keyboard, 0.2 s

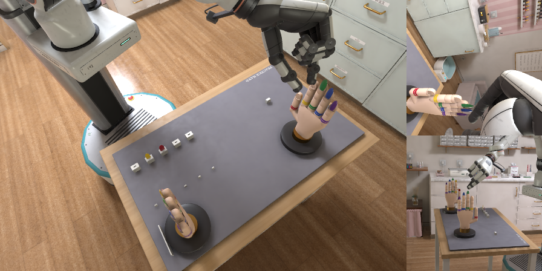R 194 373 364, 32 73 -60, 91 -6 42, 4, tips 22 48 177, 22 84 178, 9 62 106, -14 57 94, -30 55 85. Base. Camera 1373, -7 85 52, 100 8 0

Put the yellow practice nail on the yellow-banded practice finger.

> a41 f5 s5 i3 e8 j2
